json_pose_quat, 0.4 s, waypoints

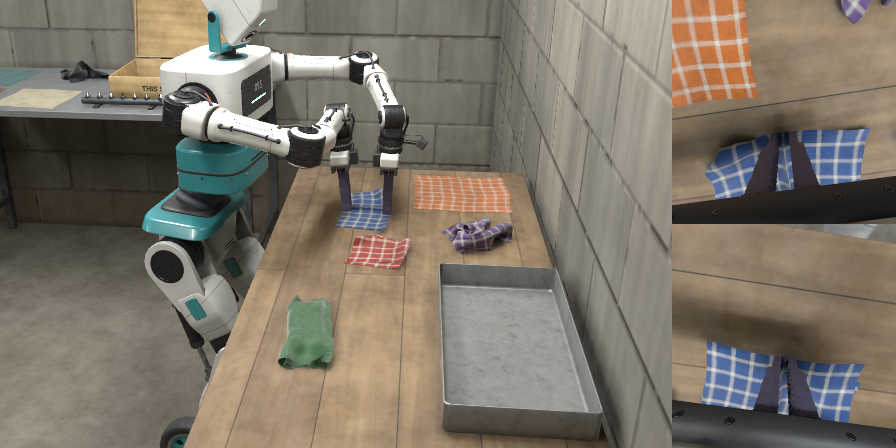R 372 63 15, 11 2 -99, -18 98 0, 11. L 482 79 14, -3 -1 -100, 18 -98 1, 17. Base. Camera 914 -1910 876, -25 88 -41, 96 28 0
{"right": {"position": [0.372, 0.063, 0.015], "rotation": [0.055, -0.090, 0.994, 0.005], "gripper": 0.011}, "left": {"position": [0.482, 0.079, 0.014], "rotation": [0.004, 0.996, 0.090, -0.014], "gripper": 0.017}, "base": [0.000, 0.000, 0.000]}

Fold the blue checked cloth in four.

{"right": {"position": [0.372, 0.063, 0.012], "gripper": 0.003}, "left": {"position": [0.482, 0.080, 0.011], "rotation": [0.002, 0.996, 0.090, -0.017], "gripper": 0.012}}
